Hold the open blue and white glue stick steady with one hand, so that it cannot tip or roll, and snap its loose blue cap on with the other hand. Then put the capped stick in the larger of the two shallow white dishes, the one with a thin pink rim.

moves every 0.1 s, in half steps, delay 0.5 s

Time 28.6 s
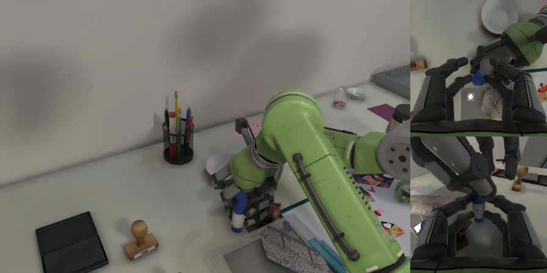C535 R525633370456524414411499545019t519483646i518518646m482516646r482484646e599589370 L522618372481590540592502539038t518527647i518473647m482482644r482518645e572595288

hold
Lr500499501
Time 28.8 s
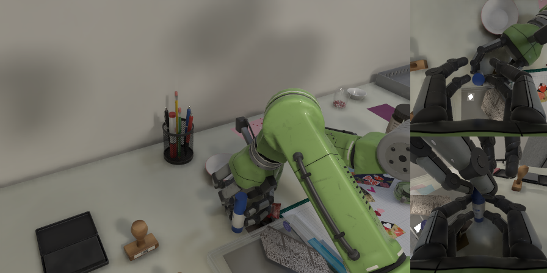C535 R525633370456524414411499545019t519483646i518518646m482516646r482484646e599589370 L522618372480589540592502539038t518527647i518473647m482476643r482523643e572595288

hold
L502498499
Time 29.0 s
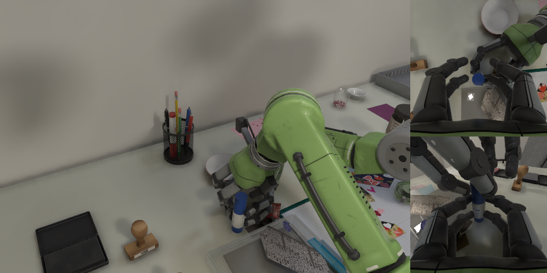C535 R525633370456524414411499545019t519483646i518518646m482516646r482484646e599589370 L522618372481590540592502539038t518527647i518473647m482471644r482528644e572595288

hold
hold
hold
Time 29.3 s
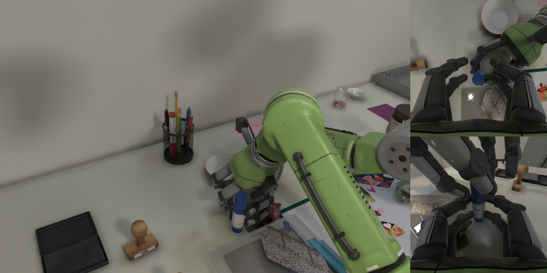C535 R525633370456524413411499545019t519483646i518518646m482516646r482484646e599589370 L522618372481590540592502539038t518527647i518473647m482471646r482530646e572595288

L502476496
L505452493
Ri501474488m501474486r501524488 L510428481
R502494499 L520422466
R501478502500502500500i501474488m501474486r501524488 L532428447
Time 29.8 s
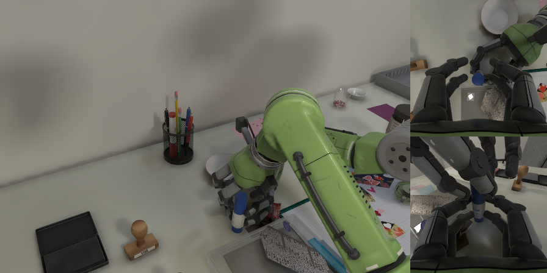C535 R525633370456524413411499545019t519483646i518518646m482516646r482484646e599589370 L522618372481590540592502539038t518527647i518473647m482471646r482529647e572595288

R500456509500508500500t499518493i501474489m501474487r501525489 L540446433
R501440530502516499500i501474489m501474487r501525489 L543468430
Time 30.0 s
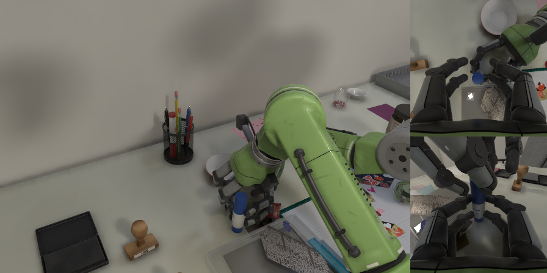C535 R525633370456524413411499545019t519483646i518518646m482516646r482484646e599589370 L523615372481590540592502539038t518527647i518473647m482471646r482529647e571595289

R500434553502522499500i501474489m501474487r501525489 L540486436
R496444574500524500500i501474488m501474486r501525488e507492505 L531498450e521504465
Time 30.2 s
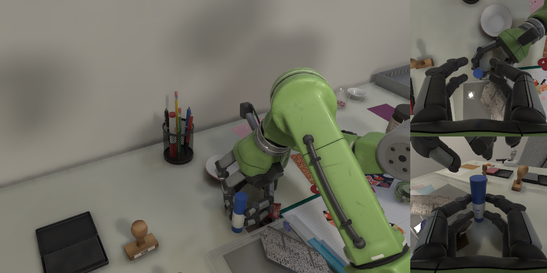C535 R525633370456524413411499545019t519483646i518518646m482516646r482484646e599589370 L524607370480589540592502539038t518527647i518473647m482471646r482529647e571594290

R495460584500526500500i501474488m501474487r501525488 L521502465
R493476589500524500500 L511502482
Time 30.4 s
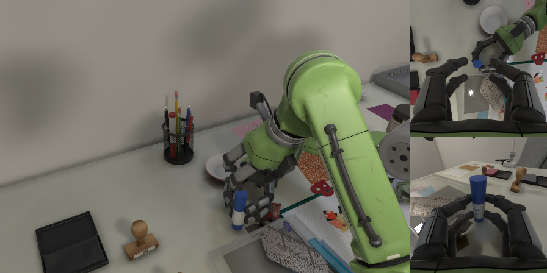C535 R525630371455524414411500546019t519483646i518518646m482516646r482484646e600588370 L527600364480589541592502539038t518527647i518473647m482471646r482529647e571594289

R494490591500524500500
R493500593501524502500
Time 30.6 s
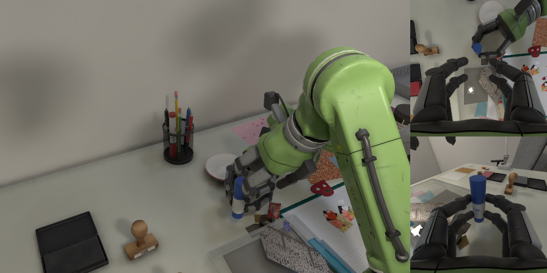C535 R524623375449525418415500552019t518483647i518517646m482516646r482484646e602587369 L532598357480589541592502539038t518527647i518473647m482471646r482529647e573595286

R495510588500526500500
R497520575502526499500
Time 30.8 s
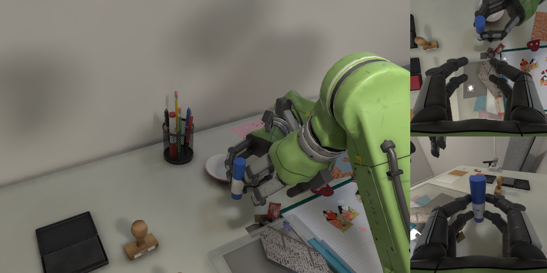C535 R524618383442525422420500560019t518483647i518517646m482516646r482484646e603586370 L535597352480589541592502539038t518527647i518473647m482471646r482529647e575596282

R498528557502524499500
R500532532501516502500
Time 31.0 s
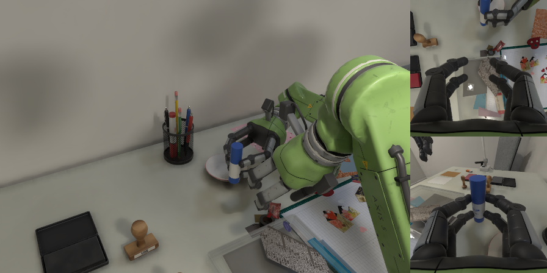C535 R523616393436525428425500566019t518483647i518517646m482516646r482484646e603585373 L535598351480589540592502539038t518527647i518473647m482471646r482529647e577596280

R500528516
R500518504502502499500
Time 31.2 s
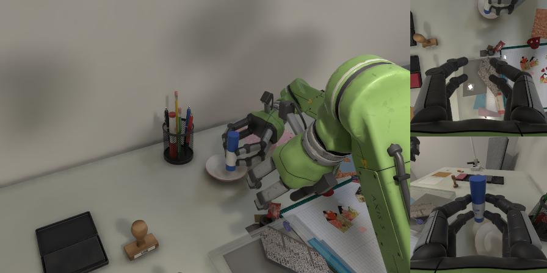C535 R522617403430524433431500573019t518483647i518517646m482516646r482484646e602585378 L535598351481590540592502539038t518527647i518473647m482471646r482529647e577596280

R500508500
hold
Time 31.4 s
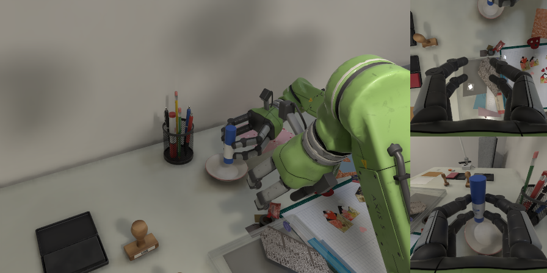C535 R521619411424525440438500578019t518483647i518517646m482516646r482484646e602585381 L535598351481590540592502539038t518527647i518473647m482471646r482529647e577596280

hold
hold
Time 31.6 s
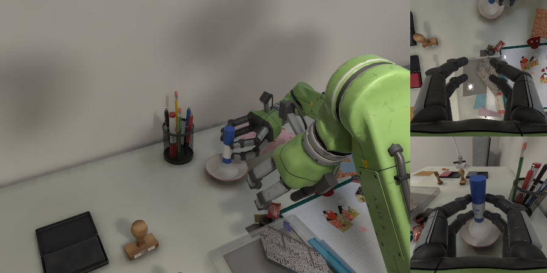C535 R521623414421524443441500581019t518483647i518517646m482516646r482484646e602585383 L535598351481590540592502539038t518527647i518473647m482471646r482529647e577596280

R502504496
R502510496
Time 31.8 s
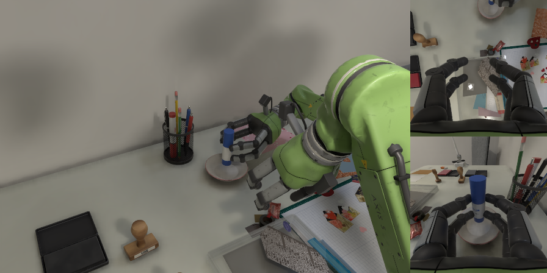C535 R521624415421525444442500581019t518483647i518517646m482516646r482484646e602585384 L535598351481590540592502539038t518527647i518473647m482471646r482529647e577596280

R502516496
R502520496498500501500
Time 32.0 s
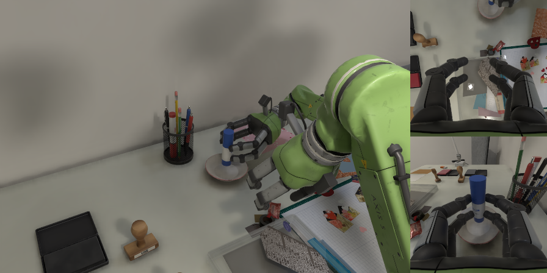C535 R521624415421525444442500581019t518483647i518517646m482516646r482484646e602586384 L535598351481590540592502539038t518527647i518473647m482471646r482529647e577596280

R502520496
R501516497
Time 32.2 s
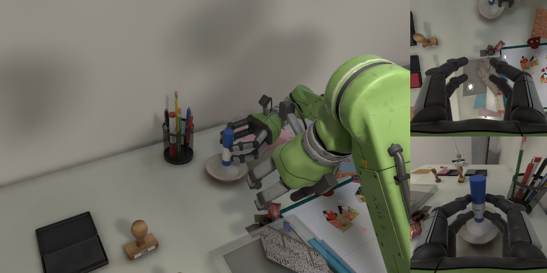C535 R521625415421525444442499581019t518483647i518517646m482516646r482484646e602586384 L535598351481590540592502539038t518527647i518473647m482471646r482529647e577596280

R501510497
R501506497
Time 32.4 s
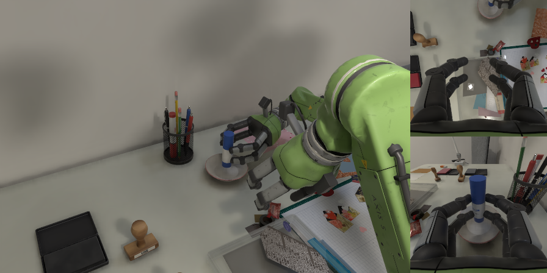C535 R521626415421525444442499581019t518483647i518517646m482516646r482484646e602586384 L535598351481590540592502539038t518527647i518473647m482471646r482529647e577596280

hold
hold
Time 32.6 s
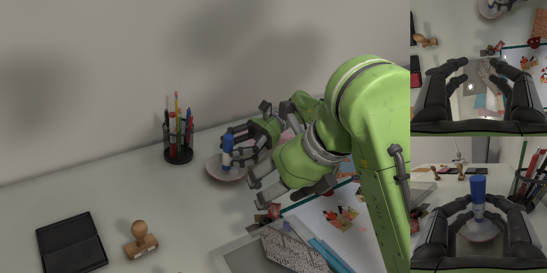C535 R521629415421524443442500581019t518483647i518517646m482516646r482484646e602586384 L535598351481590540592502539038t518527647i518473647m482471646r482529647e577596280

L501500497
hold
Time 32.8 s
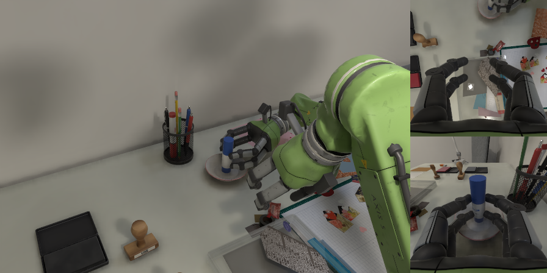C535 R521630415421524443442500581019t518483647i518517646m482516646r482484646e601586385 L535598351481590540592502539038t518527647i518473647m482471646r482529647e577596280

Rt500514494i501480492m500480491r501519491
Rt500505499i500493498m500493498r500507498
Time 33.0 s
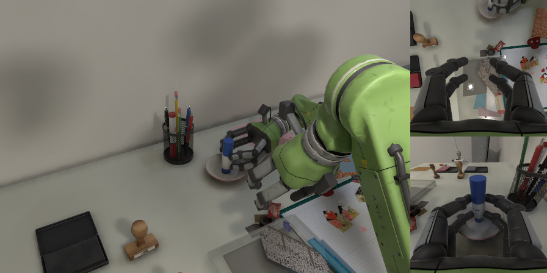C535 R521631415421524443442500581019t518483647i518517646m482516646r482484646e601586385 L535598351481590540592502539038t518527647i518473647m482471646r482529647e577596280

Rt500499500i500501500m500501500r500499500
Rt500499500i500501500m500501500r500499500
R501500497t500498500i500501500m500502500r500499500
R501500497t500498500i500502500m500502500r500498500
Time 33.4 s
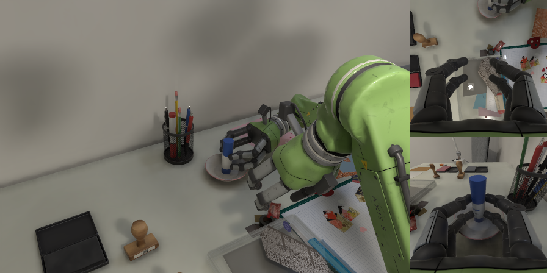C535 R521631415421524444442500581020t518482647i518518647m482517646r482483647e601586385 L535598351481590540592502539038t518527647i518473647m482471646r482529647e577596280

Rt500495500i500505500m500505500r500494500
Rt500494500i500507500m500507500r500492500
Ri500505500r500494500
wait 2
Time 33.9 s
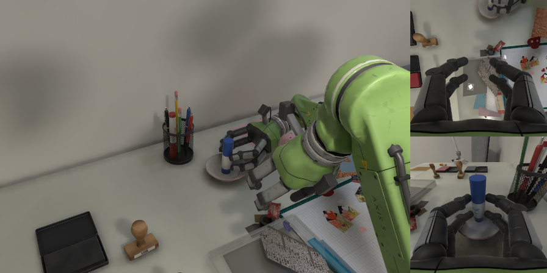C535 R521631415421524444442500581023t518480647i518520647m482518646r482482647e601586385 L535598351481590540592502539038t518527647i518473647m482471646r482529647e577596280

hold
hold
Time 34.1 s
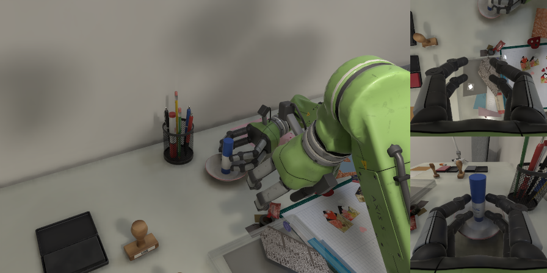C535 R521631415421524443442500581027t518478647i518521647m482520646r482480647e601587385 L535598351481590540592502539038t518527647i518473647m482471646r482529647e577596280

hold
R512486505t500495500i500505500m500505501r500495500
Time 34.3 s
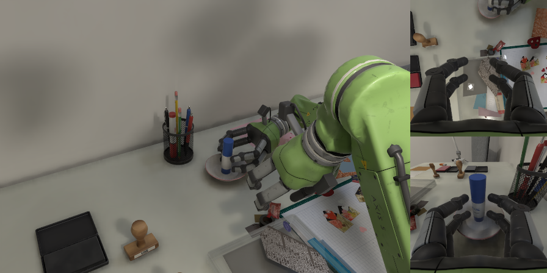C535 R521631415421524444442500581035t518474647i518525647m482524646r482475647e601587385 L535598351481590540592502539038t518527647i518473647m482471646r482529647e577596280

R523470512t500491500i500510500m500510501r500490500
R532454521m500509500
R540446526
R542440529
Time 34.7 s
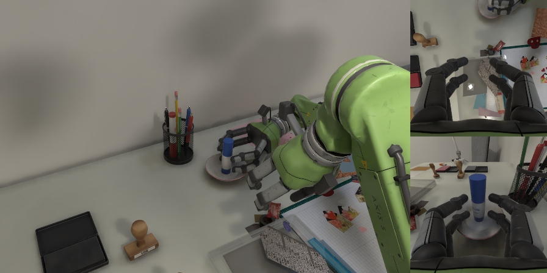C535 R521631415421524444442500581036t518474647i518526647m482526646r482474647e601587385 L535598351481590540592502539038t518527647i518473647m482471646r482529647e577596280

R541440527
R536446523
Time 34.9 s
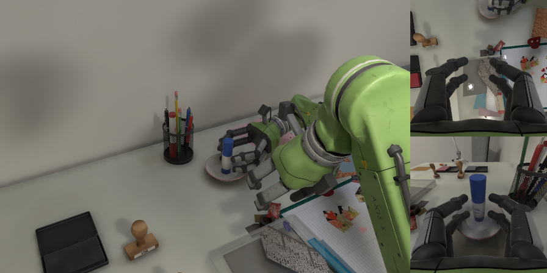C535 R522630415421524443442500581038t518473647i518527647m482526647r482473647e601586385 L535598351481590540592502539038t518527647i518473647m482471646r482529647e577596280

R531454519
R524464514
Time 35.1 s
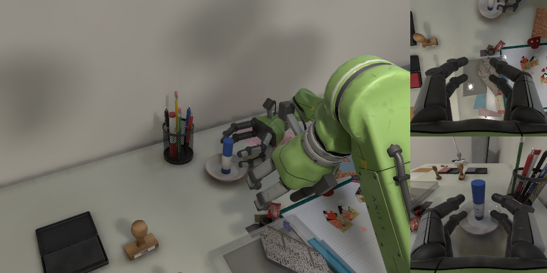C535 R525626417421524444442500582051t518466647i518533647m482533647r482467647e603585385 L535598351481590540592502539038t518527647i518473647m482471646r482529647e577596280

R517472509
R509486504
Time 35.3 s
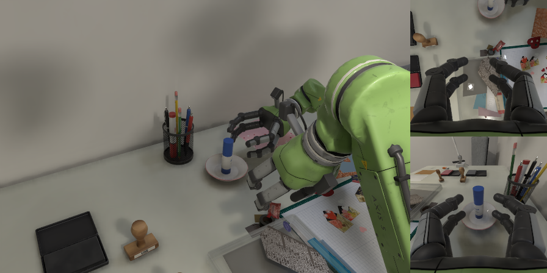C535 R529620421421524444442500582054t518465647i518535647m482535647r482465647e605584386 L535598351481590540592502539038t518527647i518473647m482471646r482529647e577596280

hold
hold
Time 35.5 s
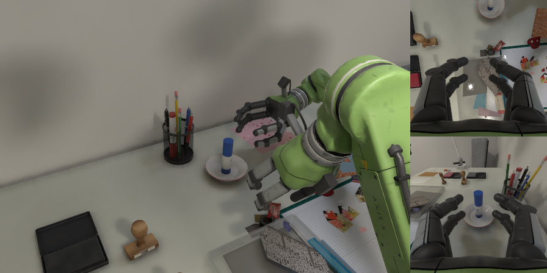C535 R533614423421524444442500582055t518465647i518536647m482535647r482465647e606582387 L535598351481590540592502539038t518527647i518473647m482471646r482529647e577596280

R501498497
hold
